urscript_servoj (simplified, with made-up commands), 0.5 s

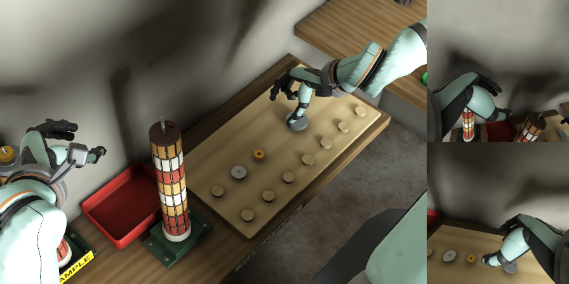R joints 42 73 -68 124 26 -58 135, 448 -216 137, 18 45 -87, 94 -33 2, 34, tips 12 7 105, 13 71 105, 6 36 62. L joints 27 44 4 126 91 -85 90, 469 180 381, 8 -81 -57, -100 -9 -1, 40, tips 13 -13 104, 18 -65 105, 4 -66 105. Torso joints 268. Base. Camera 32 378 949, 44 -43 -79, -72 -70 -2
right: servoj([0.7258, 1.2676, -1.1861, 2.1716, 0.4569, -1.0056, 2.3645])
right: rq_move(146)
right: set_thumb([0.012, 0.007, 0.105])
right: set_index([0.013, 0.071, 0.105])
right: set_middle([0.006, 0.036, 0.062])
left: servoj([0.4742, 0.7742, 0.0746, 2.2021, 1.5890, -1.4913, 1.5791])
left: rq_move(130)
left: set_thumb([0.013, -0.013, 0.104])
left: set_index([0.018, -0.065, 0.105])
left: set_middle([0.004, -0.066, 0.105])
set_torso([0.268])
set_base([0.000, 0.000, 0.0000])

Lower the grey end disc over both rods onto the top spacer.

right: servoj([0.3781, 1.2815, -1.0006, 1.8678, -0.0475, -0.4728, 2.5144])
right: set_index([0.013, 0.072, 0.105])
right: set_middle([0.006, 0.037, 0.062])
left: servoj([0.4745, 0.7741, 0.0743, 2.2009, 1.5886, -1.4913, 1.5784])
left: rq_move(128)
left: set_thumb([0.012, -0.013, 0.104])
set_base([0.000, 0.000, -0.0001])
